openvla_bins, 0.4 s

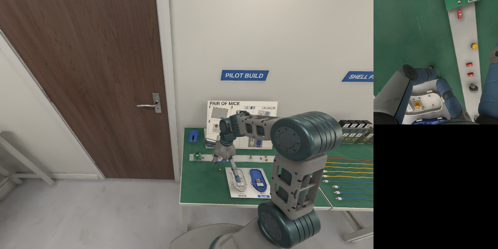R 183 204 762, 0 76 64, 88 -31 36, 6, tips 0 -11 158, 124 0 138, 0 14 158, -124 0 138. Base. Camera 708, 0 -76 -64

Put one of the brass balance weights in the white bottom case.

128 129 126 128 136 137 0 128 131 128 128 128 128 128 126 127 128 128 128 128 128 128
